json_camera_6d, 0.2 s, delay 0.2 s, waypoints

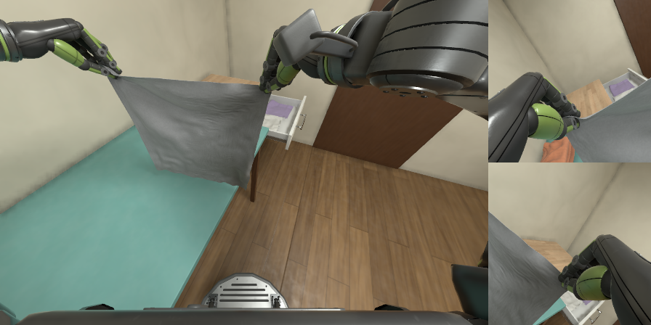R 45 -148 314, -31 21 93, -22 -96 14, 0, tips 13 44 124, 22 48 125, 4 48 126, -12 47 122, -28 49 109. L -303 -213 375, 34 23 91, -28 95 -13, 0, tips 14 -40 125, 22 -50 126, 5 -51 126, -13 -47 121, -27 -49 110. Base. Head 0 48. Camera 1366, 0 -67 -74
{"right": {"position": [0.045, -0.148, 0.314], "rotation": [-0.923, 0.163, -0.347, -0.224, -0.964, 0.142], "gripper": 0.000, "thumb": [0.013, 0.044, 0.124], "index": [0.022, 0.048, 0.125], "middle": [0.004, 0.048, 0.126], "ring": [-0.012, 0.047, 0.122], "little": [-0.028, 0.049, 0.109]}, "left": {"position": [-0.303, -0.213, 0.375], "rotation": [0.899, 0.206, -0.388, -0.275, 0.952, -0.133], "gripper": 0.000, "thumb": [0.014, -0.040, 0.125], "index": [0.022, -0.050, 0.126], "middle": [0.005, -0.051, 0.126], "ring": [-0.013, -0.047, 0.121], "little": [-0.027, -0.049, 0.110]}, "base": [0.000, 0.000, 0.000], "head": [0.001, 0.837]}

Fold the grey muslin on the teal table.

{"right": {"position": [0.006, -0.126, 0.298], "rotation": [-0.918, 0.177, -0.355, -0.240, -0.961, 0.140], "gripper": 0.000, "thumb": [0.017, 0.061, 0.117], "index": [0.020, 0.037, 0.121], "middle": [0.005, 0.042, 0.122], "ring": [-0.012, 0.048, 0.122], "little": [-0.028, 0.050, 0.109]}, "left": {"position": [-0.333, -0.209, 0.377], "rotation": [0.883, 0.230, -0.409, -0.300, 0.947, -0.117], "gripper": 0.000, "thumb": [0.017, -0.060, 0.117], "index": [0.020, -0.038, 0.121], "middle": [0.004, -0.045, 0.123], "ring": [-0.013, -0.047, 0.121], "little": [-0.028, -0.049, 0.110]}, "base": [0.000, 0.000, -0.001], "head": [0.002, 0.837]}
